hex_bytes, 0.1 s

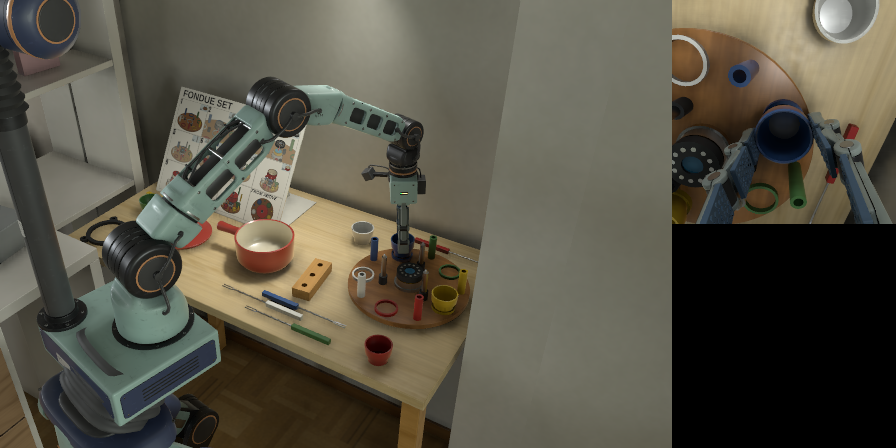R 171 925 1327, 6 100 0, 4 0 100, 55. Base. Camera 997, 1 56 83, 100 -1 0

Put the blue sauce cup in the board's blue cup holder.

800800800800800800AAE800800800
